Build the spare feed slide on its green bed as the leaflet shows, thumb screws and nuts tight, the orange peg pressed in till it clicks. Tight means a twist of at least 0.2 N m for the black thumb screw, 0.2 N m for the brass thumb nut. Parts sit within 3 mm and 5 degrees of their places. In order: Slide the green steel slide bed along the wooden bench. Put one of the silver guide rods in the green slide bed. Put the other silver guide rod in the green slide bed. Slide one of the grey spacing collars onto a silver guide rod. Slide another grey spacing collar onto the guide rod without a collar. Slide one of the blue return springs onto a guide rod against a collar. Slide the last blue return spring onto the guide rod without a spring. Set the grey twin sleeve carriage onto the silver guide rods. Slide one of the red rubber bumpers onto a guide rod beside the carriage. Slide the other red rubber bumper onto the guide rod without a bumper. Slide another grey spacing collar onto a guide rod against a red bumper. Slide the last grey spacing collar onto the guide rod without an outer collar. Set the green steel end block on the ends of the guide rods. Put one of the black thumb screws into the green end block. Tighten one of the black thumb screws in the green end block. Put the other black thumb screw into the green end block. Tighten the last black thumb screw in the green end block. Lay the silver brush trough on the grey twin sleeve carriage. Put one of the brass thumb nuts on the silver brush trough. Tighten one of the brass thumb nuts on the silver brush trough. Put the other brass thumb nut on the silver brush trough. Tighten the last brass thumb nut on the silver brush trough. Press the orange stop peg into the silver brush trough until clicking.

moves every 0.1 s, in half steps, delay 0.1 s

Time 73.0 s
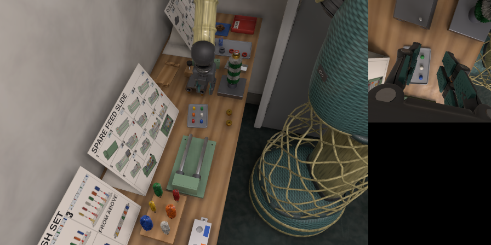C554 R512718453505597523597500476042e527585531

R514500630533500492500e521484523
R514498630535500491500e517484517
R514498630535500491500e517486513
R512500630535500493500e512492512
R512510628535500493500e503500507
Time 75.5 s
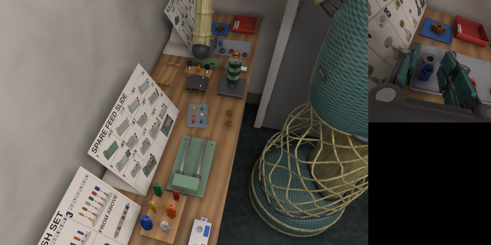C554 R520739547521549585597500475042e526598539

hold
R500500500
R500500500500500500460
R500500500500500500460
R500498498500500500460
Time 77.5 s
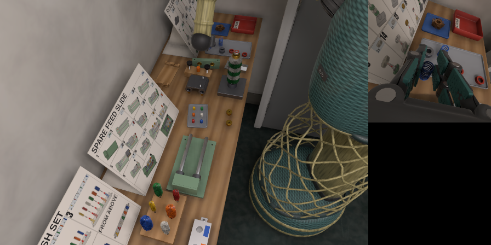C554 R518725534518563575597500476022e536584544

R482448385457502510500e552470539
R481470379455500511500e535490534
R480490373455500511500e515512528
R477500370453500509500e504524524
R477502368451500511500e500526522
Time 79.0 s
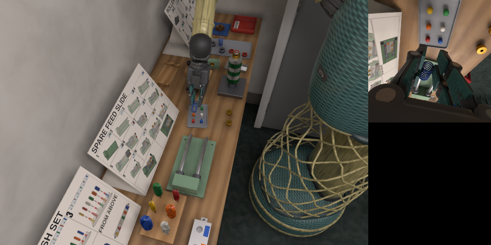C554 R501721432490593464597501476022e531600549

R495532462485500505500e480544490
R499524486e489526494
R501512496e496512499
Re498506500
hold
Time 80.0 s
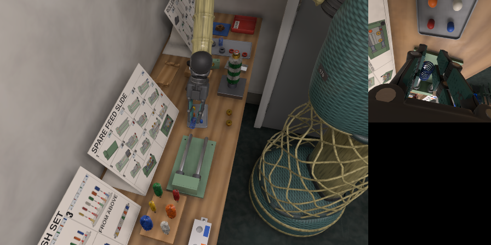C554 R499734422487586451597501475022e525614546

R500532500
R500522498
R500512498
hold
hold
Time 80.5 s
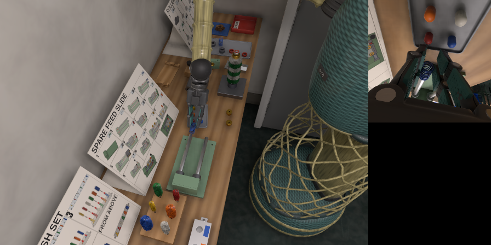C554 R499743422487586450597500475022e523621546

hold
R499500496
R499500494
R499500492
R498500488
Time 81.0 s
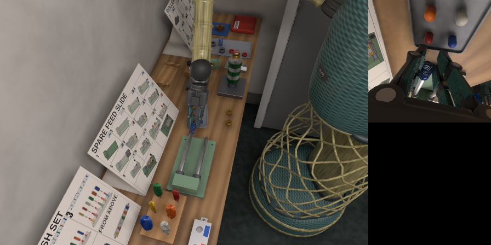C554 R499743422487586450597501475022e523621546

R498500488
R498500488
R498500490
R499500492
R499498494
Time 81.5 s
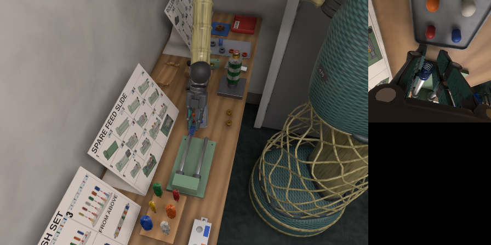C554 R498743419487586450597500475022e521622543

R499498496
hold
hold
hold
R498500490
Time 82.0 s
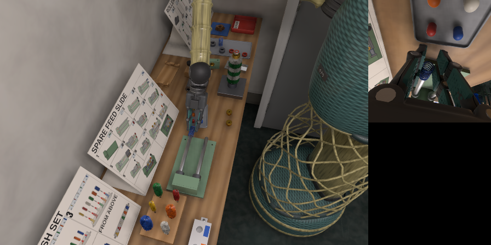C554 R498743418487586450597500475022e521621542

R497500476
R495500460
R490500447e479516463
R486500437e474516450
R483498430
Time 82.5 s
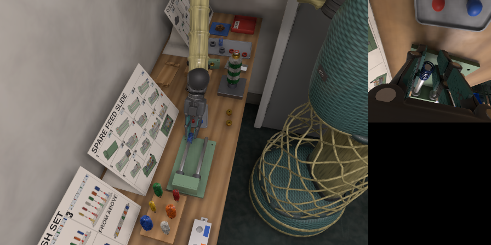C554 R496743408487586450597500475022e517623536

R479498423
R481498420
R482498428
R486498437
R488498447
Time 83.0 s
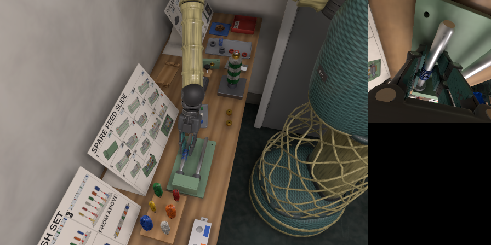C554 R491743390487586450597500475022e509624517

R489498455e489512463
R492498469
R495500483
R496498489
R499500492
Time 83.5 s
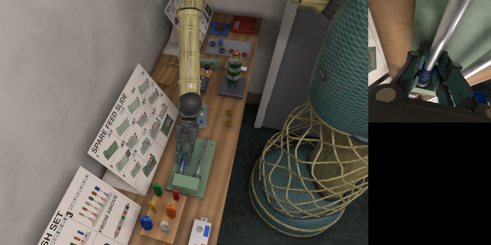C554 R489742379487586450597500475022e506626507

R499500496
hold
hold
hold
hold
hold
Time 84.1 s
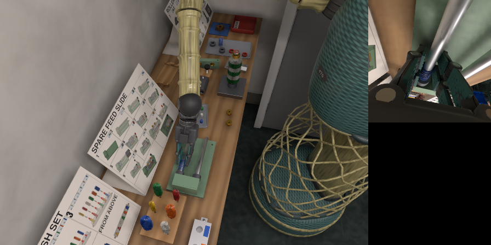C554 R488742378487586450597500475022e506626506

hold
R500500498500500500510
hold
hold
hold
hold
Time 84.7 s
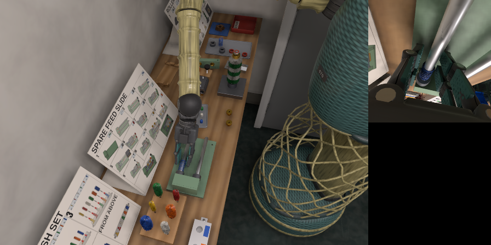C554 R488742378487586450597500475032e506626506

hold
hold
hold
hold
hold
hold
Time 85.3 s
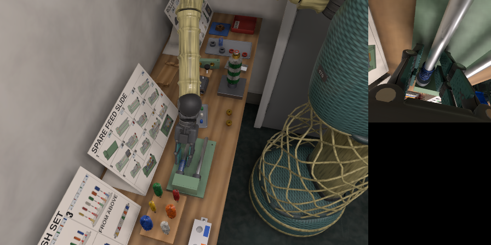C554 R488742378487586450597500475032e506626506

R500484500
R501466506
R507450527506502497500
R514442552513504493511e519440535
R522444583520506488500e527432548
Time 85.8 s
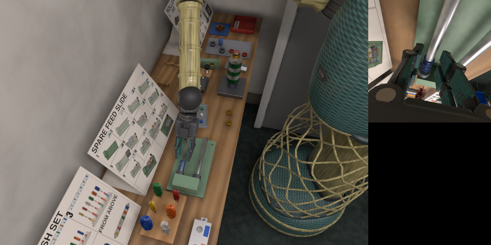C554 R489734382488587452597500474032e508619509

R529454609526508485500e534434559
R531458620528508485500e537444566
R531458620529508482500e539448566
R531462620529508482500e540456562
R533468622529508482500e542460559
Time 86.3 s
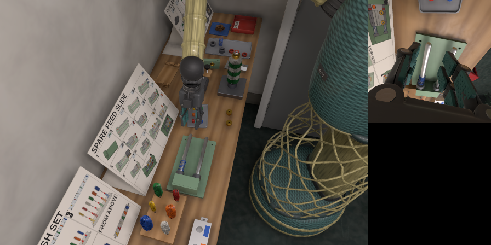C554 R497721413497597474594494466043e517603525

R534480624531508482500e539468554
R534492626531508482500e536476548
R532498628531508482500e535482544
R532500628531508482500e534482542
R534502628533508482500e532484541
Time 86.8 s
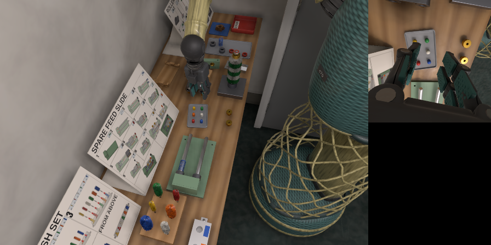C554 R507718447512599500590489457043e529595542

R534500628533508482500e529488535
R534500626531508482500e531490535
R532500626532508484500e531490533
R532500628534508483500e528492529
R534500628533508482500e526494528
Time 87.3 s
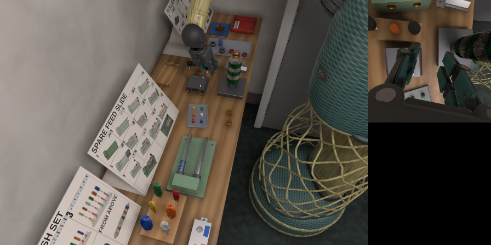C554 R516718483528592526584489447043e539592554

R534500626531508482500e525494526
R532502626532508484500e523496524
R532508626532506484500e518500519
R534518624531506482500e509510515
R531524622532508484500e502516510
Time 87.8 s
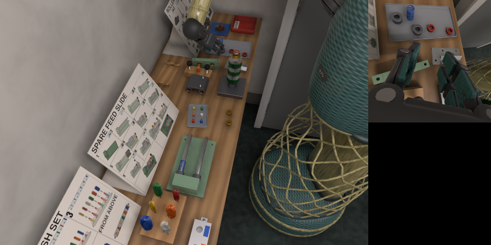C554 R524719514543579544579491439043e547592562

R531528622532508484500e497518507
R533530622532506484500e495522507
R531528618530506484500e490524502
R524522595524506487500e490520500
R518514564517504491500e491514498
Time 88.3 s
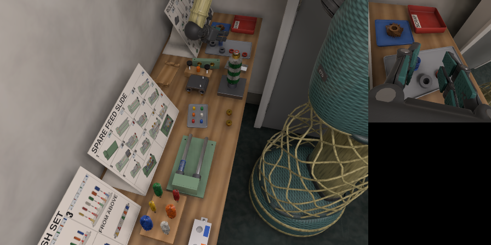C554 R534728550559555559572497431043e548597566

R510506533509500496500e493508497
Re495504497
hold
hold
R494516501502500500500
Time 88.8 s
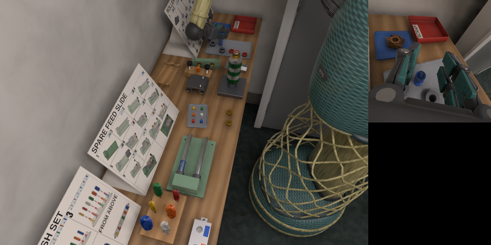C554 R536729556561550562571499430043e547599566

R491530504502498502500
R494536503e482528493
R498534500e485526495
R500526500500500500500e487520494
R500518498e491516498
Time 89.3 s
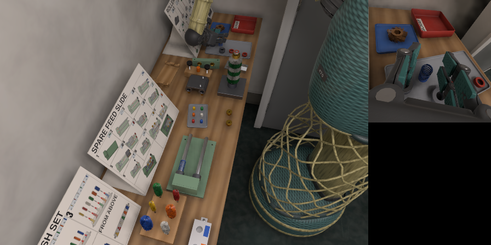C554 R534737557560549563572500430043e542604564

R502510498
R502504500
hold
hold
R500500498500500500460
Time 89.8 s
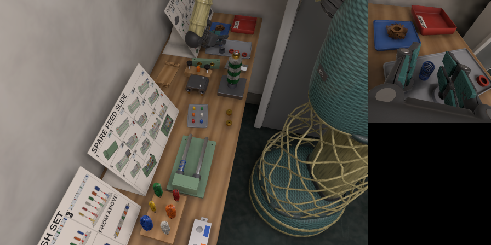C554 R534740557560549563572500430043e541606563

R500500498500500500460
R500498500500500500460
R500498500
hold
hold
hold
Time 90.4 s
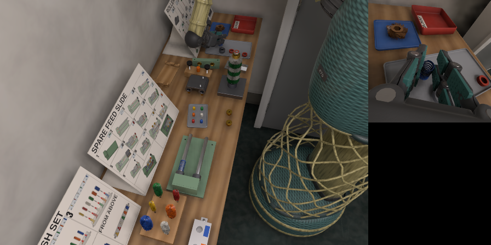C554 R534740557561549563572500430022e541606563

hold
R502498498
hold
R500498498
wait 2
R502482498
R499464492498500502500
R481448465489496506500e529460513
R461436436480494510500e533456512
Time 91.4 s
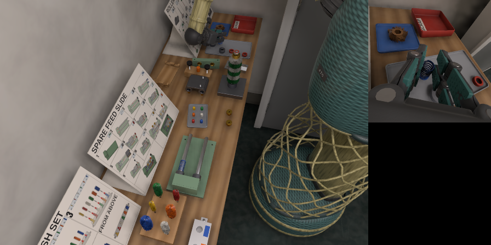C554 R533734555559551562572500431022e543603564

R449432416474492513500e532456510
R444436407470492516500e532460510
R443440401467492518500e528466507
R446446396465492519500e524474508
R458464386465490519500e513488506
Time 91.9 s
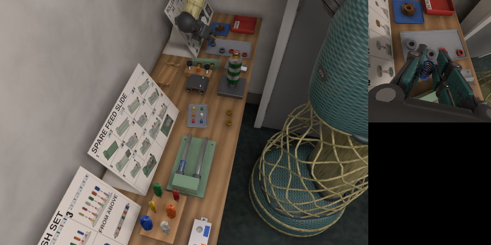C554 R518717531545575549579494438022e551591566

R472484375463490519500e505498503
R479496368463490519500e496508501
R481500367461490520500e489514496
R483502367461490520500e487514496
R483502367461490520500e485514497
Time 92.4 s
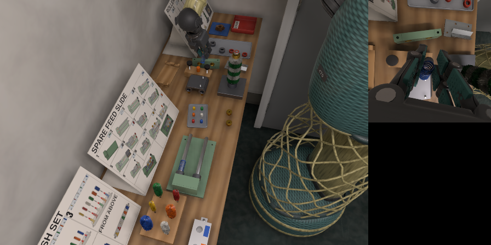C554 R511713496525594525586490450022e551590565

R485504366461490522500e480518490
R485504366459490522500e477520486
R491506367459490520500e475522486
R499512368461490520500e470526483
R514524371461490520500e465532478
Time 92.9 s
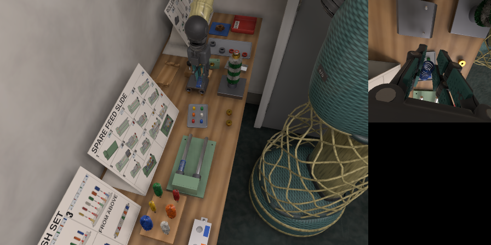C554 R507714459505600493592492462022e543594560

R527532373461490520500e463534476
R531536374461488520500e455544468
R532538380463490519500e453558468
R528536401468492516500e459566475
R521536429476494511500
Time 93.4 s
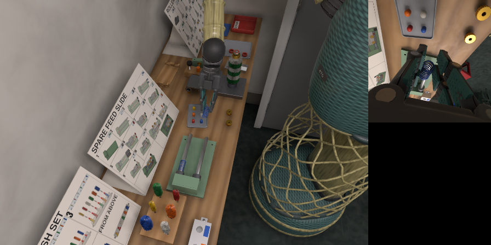C554 R514723426490592461596499473022e531604550

R513532461
R503526485494500501500
R501516496498500500500
hold
hold
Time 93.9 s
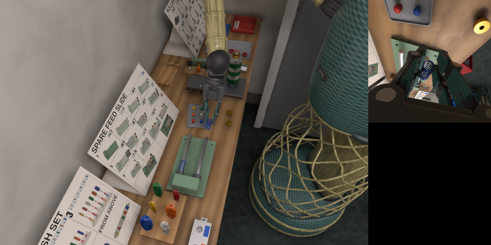C554 R515729418488587453597501476022e526615547

R500500500
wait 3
R500500500
hold
hold
R500524498
R500546498498500500500
R498550498
R498544498
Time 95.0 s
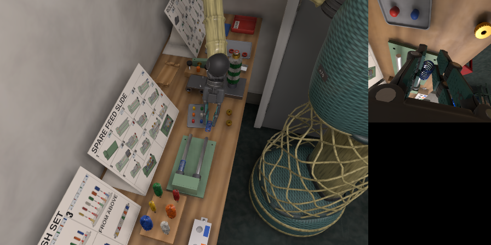C554 R515734418488587453597501476022e524619547

R500532498
R499522496
hold
hold
hold
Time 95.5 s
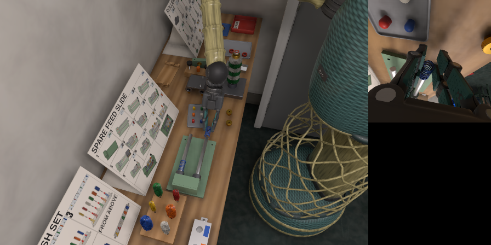C554 R515742418488587453597500475022e522626545

R502500500
hold
R499500496
R499500492
R498500490
R498500488
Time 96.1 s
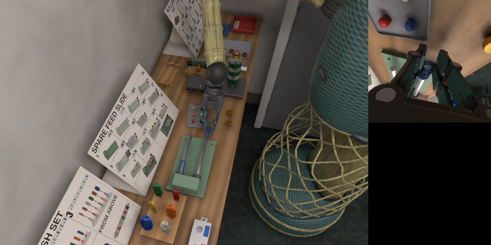C554 R515742417488587452597500475022e522626545

R498500488
R498500488
R498500490
R499500492
hold
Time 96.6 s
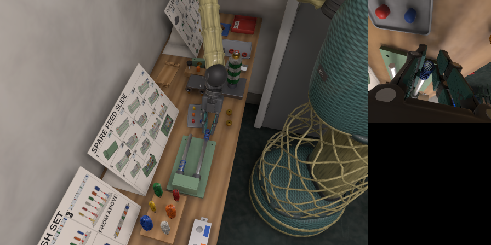C554 R514742414488587453597500475022e520626542

hold
hold
R497500484
R493500465
R488500447
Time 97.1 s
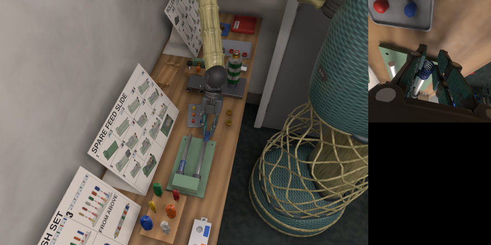C554 R513742411488587452597500475022e519627540

R486500436
R482498424500500502500
R480496416
R480498416e471508424
R481498422e477510431
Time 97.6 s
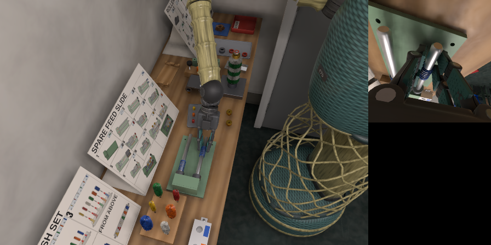C554 R508742391487587453597501476022e511627522

R483498432e482510436
R485498444
R488498458
R492498469
R495498483
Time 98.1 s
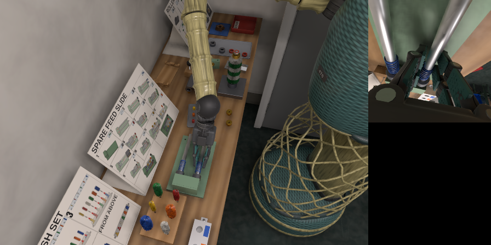C554 R504742375488587453597501476022e506629506

R497500493
R497500496
hold
hold
hold
R500498500500502500510
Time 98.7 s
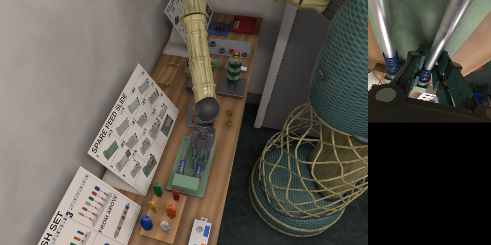C554 R504742373488587452597501476022e505629503

hold
hold
hold
hold
hold
R500482500
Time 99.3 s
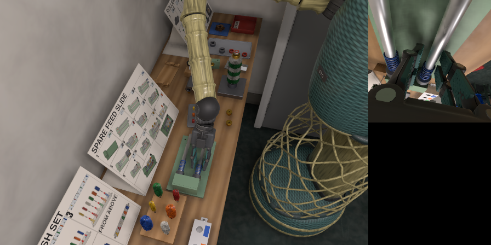C554 R504742373487587453597501475032e505629503

R501464506500500500540
R499458539506500499540
R500466575512500498540e520446549
R500480606513500495540e527452568
R499494624515500495538e532456582
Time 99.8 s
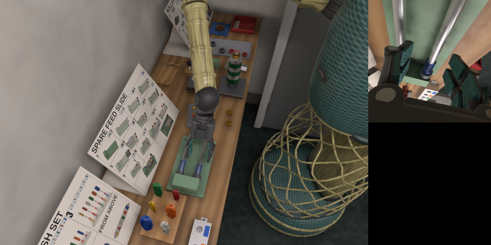C554 R504734382487589456597501475074e508619510

R496500631517500495500e536460581
R499500633519500494500e539462578
R501502632519500494500e543468577
R499500633519500494500e545472577
R499500633521500494500e547478577
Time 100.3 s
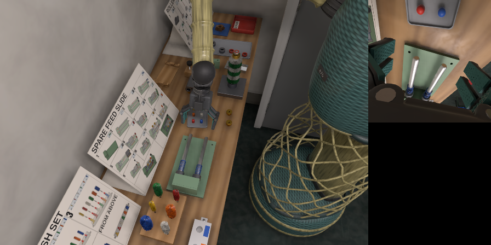C554 R503733417491595470597501475112e519609533

R499500633521502494500e551480576
R501502632519502494500e552484570
R500500630519500494500e554486569
R498500631519500494500e555492565
R500502628519500494500e557492563
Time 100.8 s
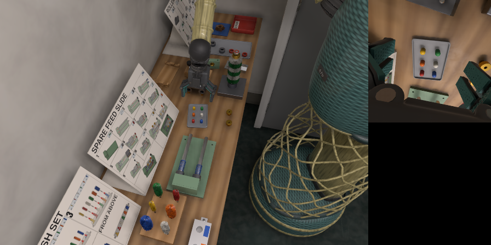C554 R503733454496599486597501474112e534604554

R500500608518500497500e545496546
R498500578514502497500
R500500541
hold
hold
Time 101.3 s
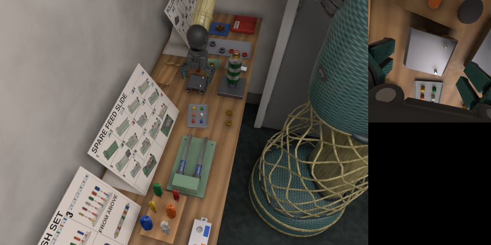C554 R503733479499600498596501473112e546604567

hold
R496528501504498499500
R494556501
R496556501502498500500e475528484
R498542500e482526489
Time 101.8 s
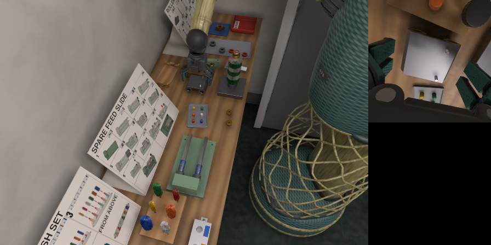C554 R503739479499600500597501474112e542605564

R502534500e484520489
R502530500e489516494
R500518500
R500508500
hold
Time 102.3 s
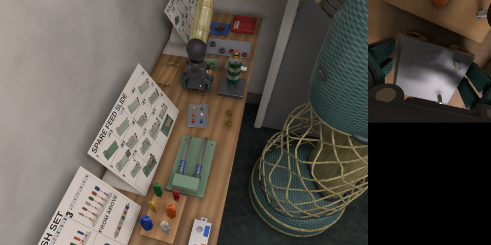C554 R502749479499600500597501475112e538610561

hold
R500498498500500500460
R500500498500500500460
R500500500500500500460
R500500500500500500490
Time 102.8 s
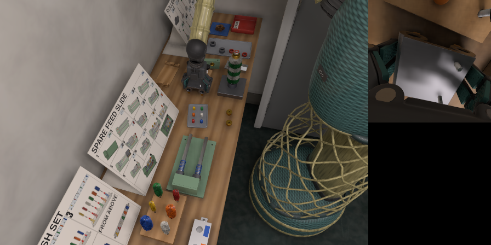C554 R502749479499600500597501475098e537610561

R500500500500500500490
R500500500500500500490
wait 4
R500484500
R501468494
R503448463504500499500e492472481
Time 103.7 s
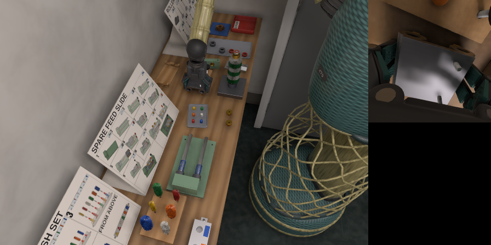C554 R502749480499600500597501475098e538610561

R505442430506500499500
R506442405508498499500
R508456393510498498500e443470401
R510474390510500498500
R510488392508500499500
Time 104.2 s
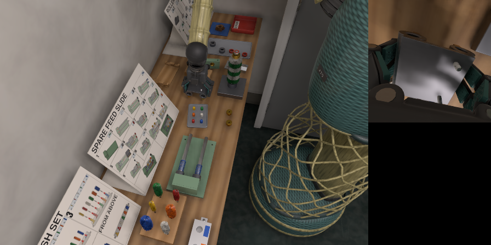C554 R503738464501600505597501475098e528602545

R508492393508498499500e446500386
R508492393508498499500
R510490394508500499500
R508492401508500499500e468508394
R505504422e476520417
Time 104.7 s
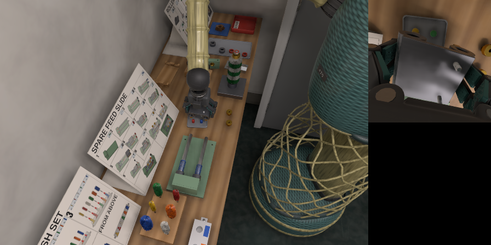C554 R506737431503599515597500475098e513601512

R502516447502500500500e483522440
R499516472e489520463
R497512486e494512481
hold
hold
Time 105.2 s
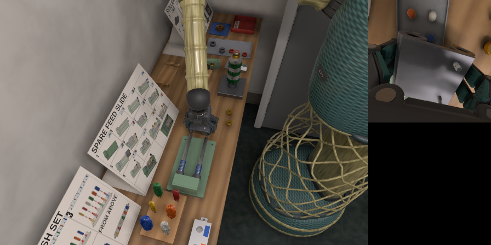C554 R506743417504598518597500475098e508606497

R502490500
R502492500
hold
hold
R502490500
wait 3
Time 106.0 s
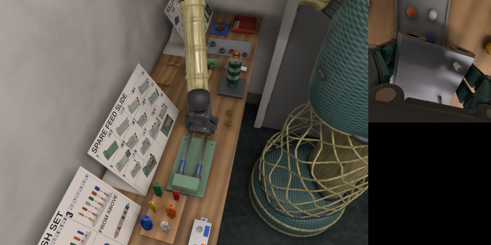C554 R506743417504598518597500475098e508606497

R501492496
R501496494
R502498491498500500500
R502498489
R500496490
R500494490
